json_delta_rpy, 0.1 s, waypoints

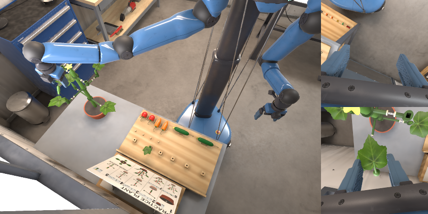R 328 -861 488, -13 -17 -98, 13 97 -18, 49. L 275 216 225, 0 0 -100, 0 100 0, 94. Base. Camera 787 -318 1158, -49 -7 -87, -11 99 -2

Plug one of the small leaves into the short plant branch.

{"right": {"position": {"x": -21.2, "y": -19.8, "z": 13.0}, "rotation": {"roll": -0.2, "pitch": 4.3, "yaw": 12.3}, "grip": 0.42}, "left": {"position": {"x": 0.0, "y": 0.7, "z": 0.0}}, "base": {"forward": 0.4, "left": 0.3, "turn_left": 0.0}}
